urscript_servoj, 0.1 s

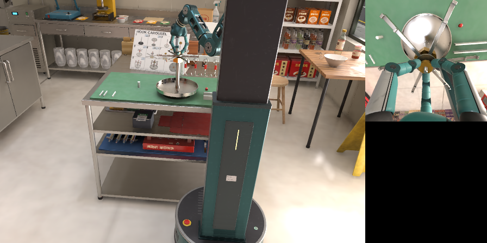R joints -38 25 103 11 -89 166, 437 308 1076, 0 0 -100, -56 -83 0, 25, tips 0 -22 152, 18 11 152, -17 10 152. Torso joints 835. Base. Camera -1245 185 1558, 87 4 -49, 7 -100 4
servoj([-0.6638, 0.4326, 1.7969, 0.1988, -1.5524, 2.8991])
rq_move(211)
set_thumb([0.000, -0.022, 0.152])
set_index([0.018, 0.011, 0.152])
set_middle([-0.017, 0.010, 0.152])
set_torso([0.835])
set_base([0.000, 0.000, 0.0000])

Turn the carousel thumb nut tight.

servoj([-0.6657, 0.4355, 1.7951, 0.1885, -1.5520, 2.9069])
rq_move(210)
set_thumb([0.000, -0.023, 0.152])
set_index([0.019, 0.010, 0.152])
set_middle([-0.018, 0.010, 0.152])
set_base([0.000, 0.000, -0.0003])
